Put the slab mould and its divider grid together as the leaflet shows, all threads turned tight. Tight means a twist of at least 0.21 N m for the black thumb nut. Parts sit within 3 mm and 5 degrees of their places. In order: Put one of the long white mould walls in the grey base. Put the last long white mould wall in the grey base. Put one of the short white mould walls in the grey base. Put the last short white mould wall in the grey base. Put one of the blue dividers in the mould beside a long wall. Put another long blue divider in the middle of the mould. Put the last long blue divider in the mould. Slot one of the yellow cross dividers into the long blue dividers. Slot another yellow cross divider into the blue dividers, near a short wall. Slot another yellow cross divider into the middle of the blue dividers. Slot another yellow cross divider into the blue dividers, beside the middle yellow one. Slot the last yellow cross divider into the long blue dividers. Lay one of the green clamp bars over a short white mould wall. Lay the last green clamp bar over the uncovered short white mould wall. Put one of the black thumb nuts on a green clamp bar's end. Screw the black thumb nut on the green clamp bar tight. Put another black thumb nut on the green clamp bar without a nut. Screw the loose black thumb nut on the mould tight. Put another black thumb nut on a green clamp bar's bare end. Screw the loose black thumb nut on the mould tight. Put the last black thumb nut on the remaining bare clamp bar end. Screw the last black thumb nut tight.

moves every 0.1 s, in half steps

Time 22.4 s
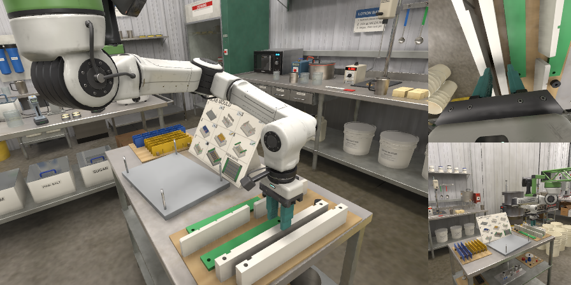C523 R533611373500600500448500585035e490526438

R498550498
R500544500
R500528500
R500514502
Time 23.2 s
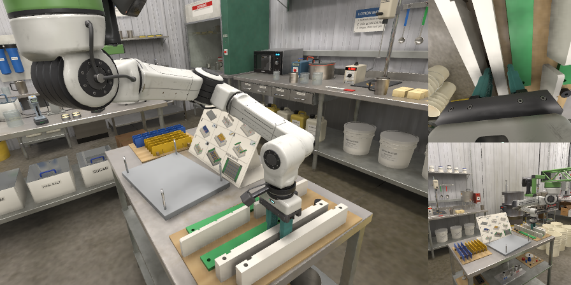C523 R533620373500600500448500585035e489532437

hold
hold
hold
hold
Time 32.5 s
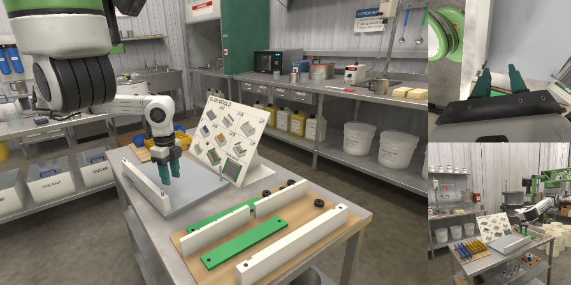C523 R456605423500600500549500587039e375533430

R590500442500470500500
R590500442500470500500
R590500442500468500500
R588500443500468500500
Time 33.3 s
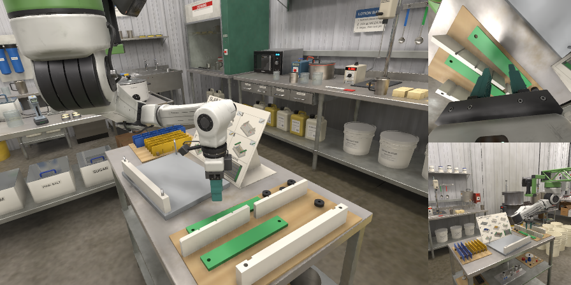C523 R497605397499600500502500600039e427554446

R588498445500470498500e633494503
R588500443500470500500e628502489
R590500444500468500500e618510476
R590500442500468498500e616496474
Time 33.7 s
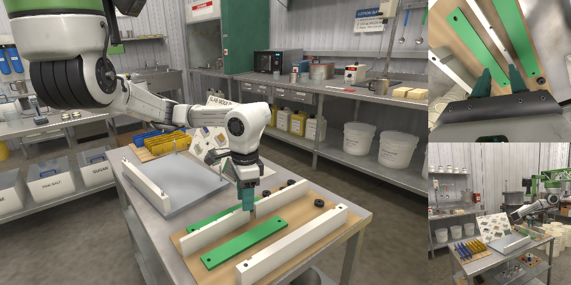C523 R516605386499600500480500598039e454554444

R590500442500470498500e612490469
R588498443500470498500e601500458
R588500445500470498500e590508450
R582504449500472498500
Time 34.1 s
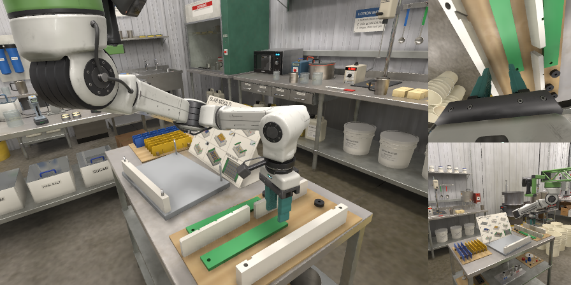C523 R534605374500600500459500591039e477554436

R573506456500474500500
R551510468500482500500
R531512481500490498500
R513508493
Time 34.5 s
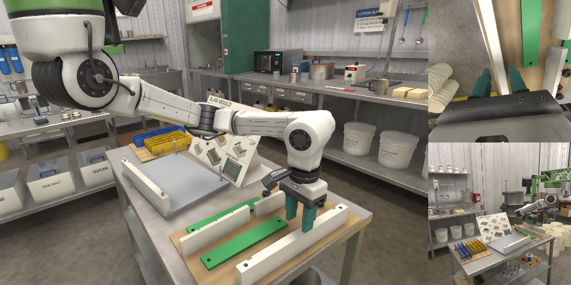C523 R544607367500600500448500586039e487555427

R504502500500498498500
hold
hold
hold
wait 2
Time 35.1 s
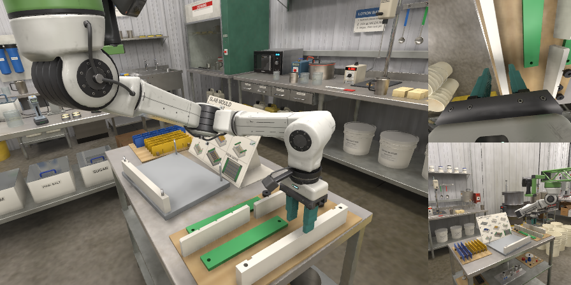C523 R544607368500600500448500585039e487556427

R500516502
R500532502
R500546502
R500550500
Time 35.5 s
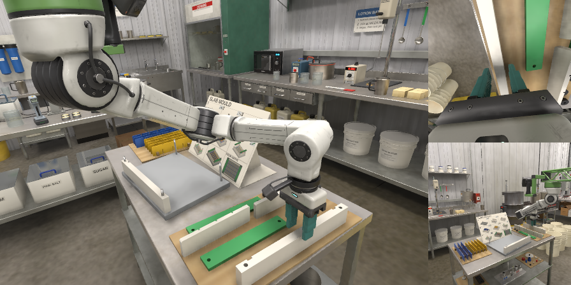C523 R544614368500600500448500585039e486559426

R500544500e492514497
R500528500
R500512500
R498504498
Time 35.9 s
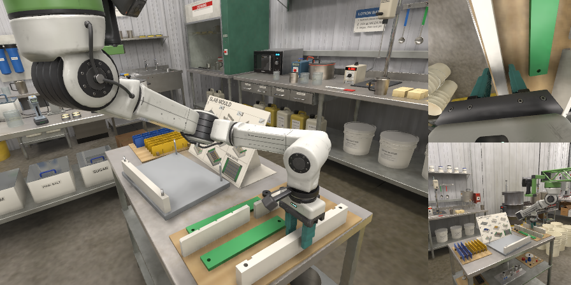C523 R544620368500600500448500585039e485561426

hold
R500500500500500500460
hold
hold
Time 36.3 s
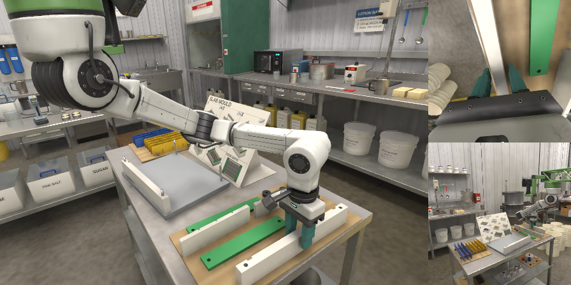C523 R544620368500600500448500585039e485561426

hold
hold
hold
hold
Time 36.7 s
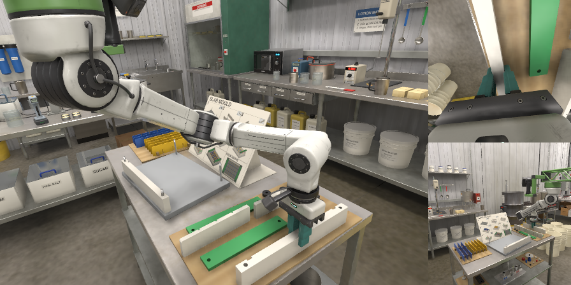C523 R544620368500600500448500585022e485561426

hold
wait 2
R500478500
R500454500
R500422500
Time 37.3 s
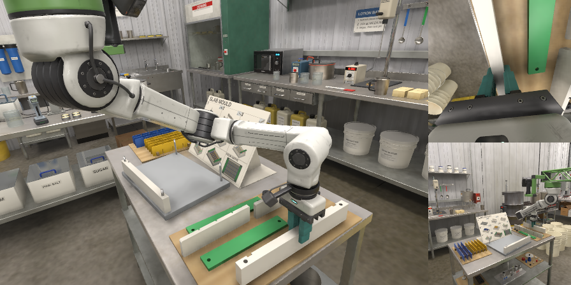C523 R544616368500600500448500585021e485560426

R494402502500498500500e514458519
R471402516500490500500e499446536
R447416533500480500500e477428560
R426438548498472500500e449436568
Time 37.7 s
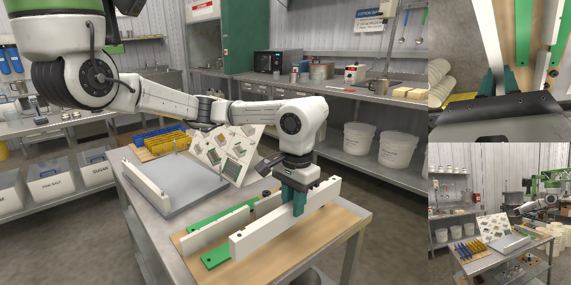C523 R540599370501600500444500583021e485548434

R414458557498466502500e425460564
R411476564498462502500e409464562
R411486570500462502500e396472555
R412494574500462502500e383488546
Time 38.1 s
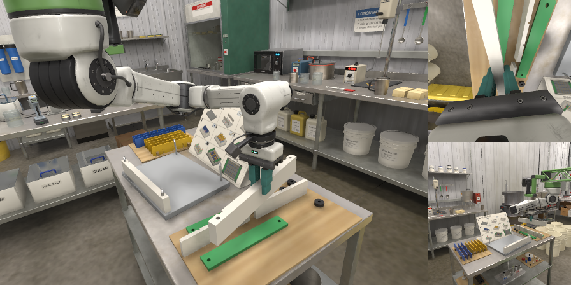C523 R521591384500600500422501563021e466541447

R416498575498460502500e372500535
R420498579498460502500e368502525
R425498583500460500500e365500513
R427498586500460500500e366496503
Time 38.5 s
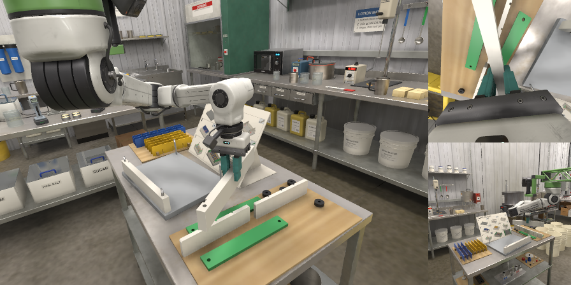C523 R506591399500600499409501542021e439541452

R431498588500460502500e367492497
R435498592500460502500e379488488
R440498595500458500500e386488479
R444496597500458500500
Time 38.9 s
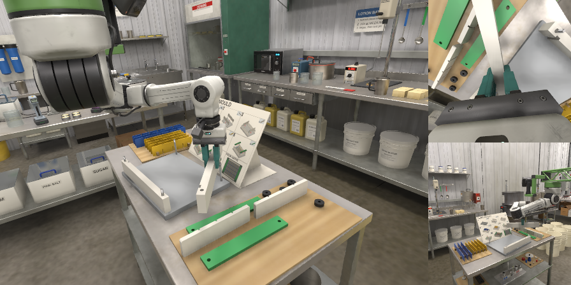C523 R490591420500600498400500509021e412539449

R450496598500460500500
R456498600500462500500
R458498604500460500500e448488480
R463496605500460500500e461486485
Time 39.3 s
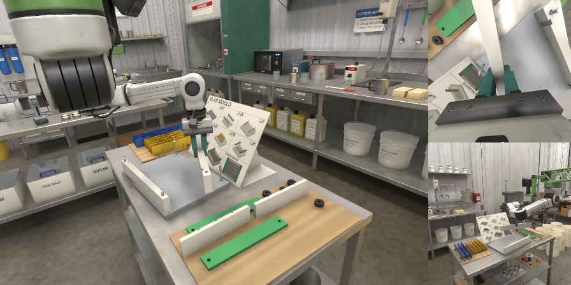C523 R480591442501600498402500479021e397538444

R467496607500462500500e475488490
R473498607500462500500e486492495
R477498606500462500500e498492502
R480496602500464500500e509492507
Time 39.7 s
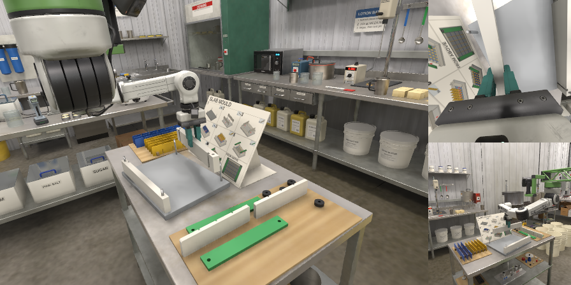C523 R473591465502600497412500453021e393536443

R486496594502468500500e515490511
R492496571502478500500
R496496545502486500500
R500496520
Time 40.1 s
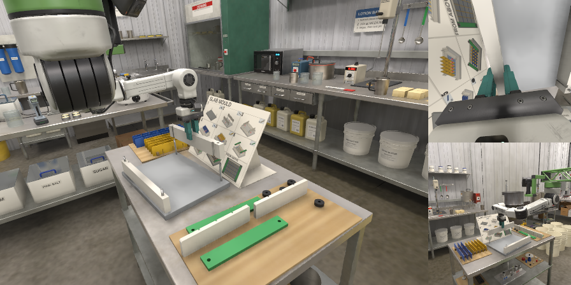C523 R471591480502600498422500438021e396535444

hold
hold
hold
hold
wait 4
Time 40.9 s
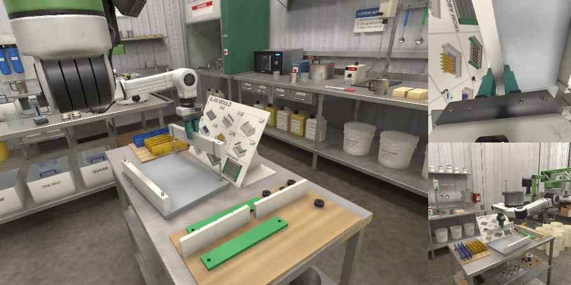C523 R471591481502600498422500437021e396535445

R500512500502500502500
R498526500502500506500
R498526498502500504500
R500516500
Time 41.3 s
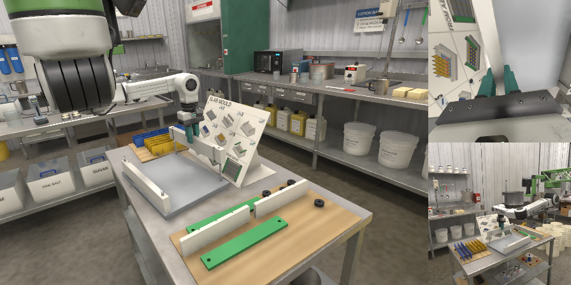C523 R471596481500600500422500437021e397537444

R500512500
R500512500
R500512498
R500512498
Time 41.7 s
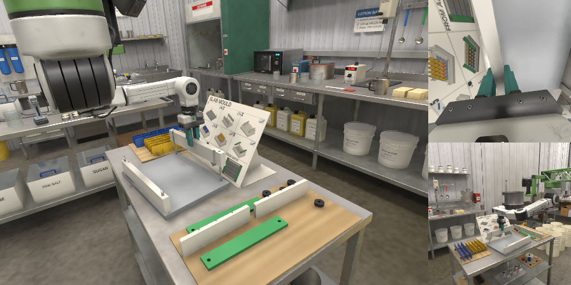C523 R471599481500600500422500437021e397539444

R500510500
R500508500
R500504500
R500502500
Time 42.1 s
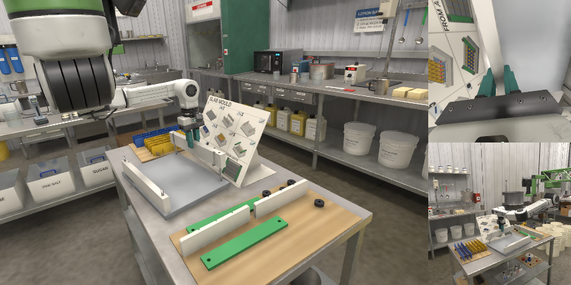C523 R471601481501600498422500437021e397540443

hold
hold
hold
hold
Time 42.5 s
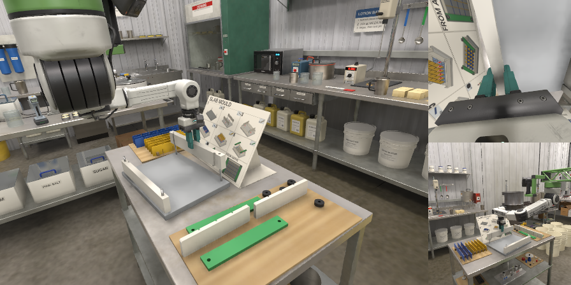C523 R471601481500600500422500437021e397540443

R500512500e500500500
R500528500e502508498
R500538498e506518496
R500542498e505522494
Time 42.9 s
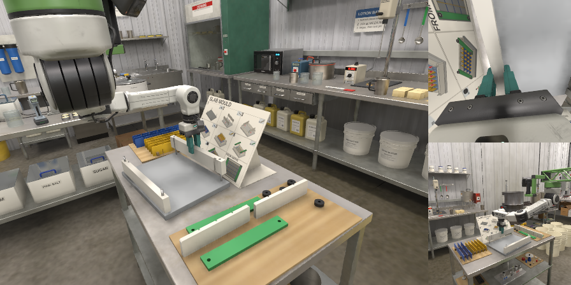C523 R471608481500600499422500437021e398542443

R500542500e505520494
R498540500e508520495
R500528500e504514496
R500516498e502508498
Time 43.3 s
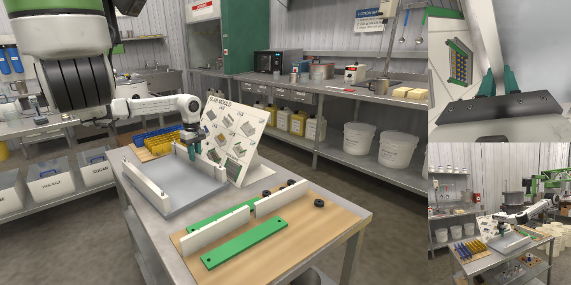C523 R471616481500600499422500437021e399546442

hold
hold
R500502500500500500514
hold
hold
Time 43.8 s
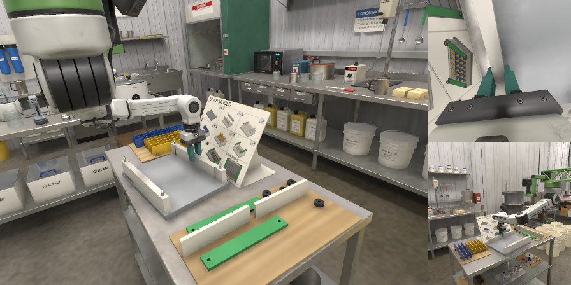C523 R471616481500600500422500437028e399546442

hold
hold
hold
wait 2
R500478500
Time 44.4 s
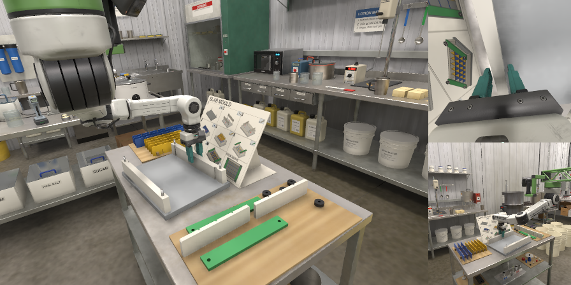C523 R471617481500600500422500437035e399547442

R500456496500502500494
R500444478500520500500
R500446456500540500500
R501462440500558500500e478472500
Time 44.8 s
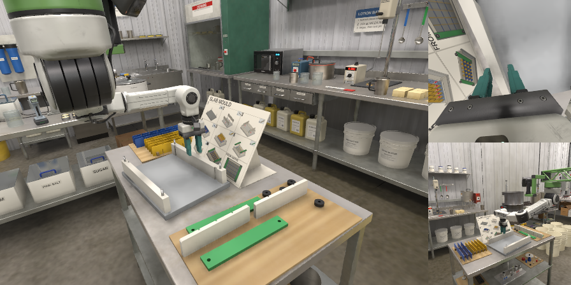C523 R471605475500600501411500454035e396542442

R505484433498568500500e482478499
R510496433498572500500e492486501
R515500437500574500500e498490502
R519500440500574500500e504488506
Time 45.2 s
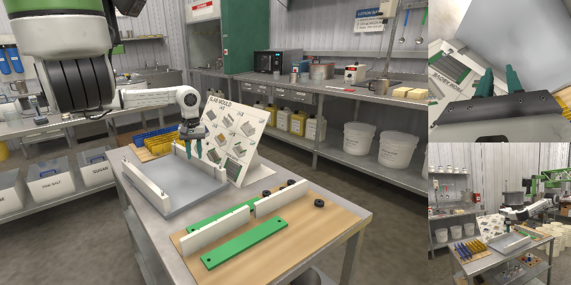C523 R473604461500600501400500506029e393538442

R521500444498574500500
R526500450498574500500
R528500454500574500500
R532498455500574500500e530484520
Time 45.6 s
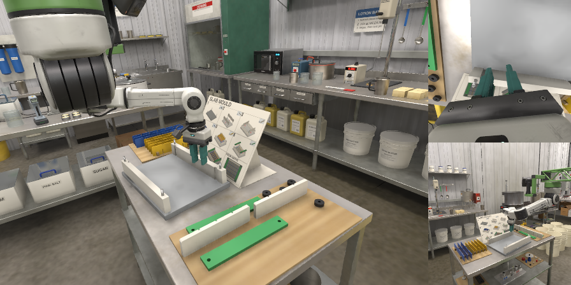C523 R478605451500600500414500551029e396536444

R535498459500572500500e536482521
R537500463500572500500e540484521
R539500465500574500500e544486520
R541500466500574500500e548488520
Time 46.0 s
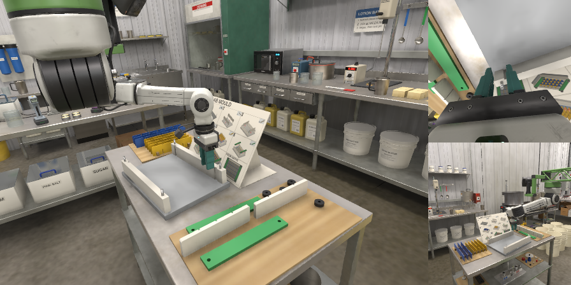C523 R487605442500600501459499591029e405533449

R544498468500572500500e552488520
R546498470500572500500e554486520
R548498474500574500500
R550500476500574500500
